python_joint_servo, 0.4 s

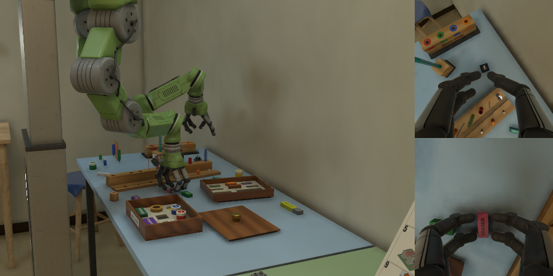R joints -42 -34 63 55 31 -101 -41, 319 15 4, 0 0 -100, -41 91 0, 24, tips 18 -20 131, 18 20 131, -18 20 130, -18 -20 131. L joints -3 -4 31 88 108 129 -85, 521 285 170, 20 42 -89, 85 -52 -6, 10, tips 18 13 147, 18 -13 147, -18 -23 146, -18 74 147. Torso joints 767. Base. Camera -222 -1588 572, 38 90 -21, 92 -39 1
right.servo_j([-0.730, -0.598, 1.103, 0.959, 0.543, -1.759, -0.715])
right.gripper.move(0.024)
right.move_thumb(0.018, -0.020, 0.131)
right.move_index(0.018, 0.020, 0.131)
right.move_middle(-0.018, 0.020, 0.130)
right.move_ring(-0.018, -0.020, 0.131)
left.servo_j([-0.046, -0.064, 0.548, 1.535, 1.876, 2.253, -1.478])
left.gripper.move(0.010)
left.move_thumb(0.018, 0.013, 0.147)
left.move_index(0.018, -0.013, 0.147)
left.move_middle(-0.018, -0.023, 0.146)
left.move_ring(-0.018, 0.074, 0.147)
torso.move(0.767)
base.move(0.000, 0.000, 0.000)

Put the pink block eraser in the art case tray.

right.gripper.move(0.013)
right.move_thumb(0.018, -0.014, 0.131)
right.move_index(0.018, 0.015, 0.131)
right.move_middle(-0.018, 0.015, 0.130)
right.move_ring(-0.018, -0.015, 0.131)
left.move_index(0.018, -0.014, 0.147)
